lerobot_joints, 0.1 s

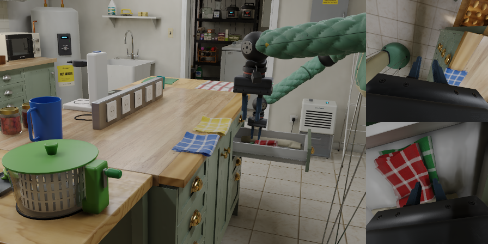R joints 40 61 -79 93 61 -56 -54, 630 -474 698, 5 0 -100, 100 3 5, 30. L joints 74 95 -86 125 85 -80 -60, 509 574 1110, 0 0 -100, 100 0 0, 28. Torso joints 855. Base. Camera 348 1647 1400, 32 -90 -28, -94 -34 2
{"right_j1.pos": 39.9, "right_j2.pos": 61.3, "right_j3.pos": -79.2, "right_j4.pos": 92.7, "right_j5.pos": 60.5, "right_j6.pos": -55.9, "right_j7.pos": -53.8, "right_grip.pos": 27, "left_j1.pos": 74.4, "left_j2.pos": 95.5, "left_j3.pos": -85.5, "left_j4.pos": 124.6, "left_j5.pos": 84.8, "left_j6.pos": -79.9, "left_j7.pos": -60.2, "left_grip.pos": 26, "t1.pos": 854.8, "forward.pos": 0.0, "left.pos": 0.0, "turn_left.pos": 0.0}

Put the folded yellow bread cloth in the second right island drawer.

{"right_j1.pos": 39.1, "right_j2.pos": 63.5, "right_j3.pos": -78.4, "right_j4.pos": 97.1, "right_j5.pos": 55.7, "right_j6.pos": -53.7, "right_j7.pos": -49.6, "right_grip.pos": 30, "left_j1.pos": 74.4, "left_j2.pos": 95.5, "left_j3.pos": -85.5, "left_j4.pos": 124.6, "left_j5.pos": 84.8, "left_j6.pos": -79.9, "left_j7.pos": -60.2, "left_grip.pos": 26, "t1.pos": 854.9, "forward.pos": 0.0, "left.pos": 0.0, "turn_left.pos": 0.0}
